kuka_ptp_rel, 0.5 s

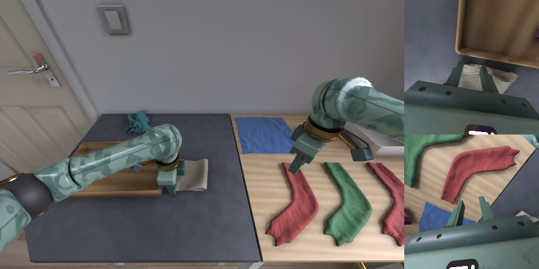R joints 89 57 -73 114 127 -121 57, 473 -267 134, 1 0 -100, -65 76 -1, 35. L joints 70 26 -71 102 103 -121 20, 484 95 15, 3 0 -100, 100 -1 3, 40. Torso joints 241. Base. Head 0 42. Camera 192 0 501, 74 0 -67, 0 -100 0

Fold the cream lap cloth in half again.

L: PTP_REL {A1 0.34, A2 -0.71, A3 0.49, A4 -2.29, A5 -0.15, A6 0.21, A7 -1.78}
L: GRIP(54.0)
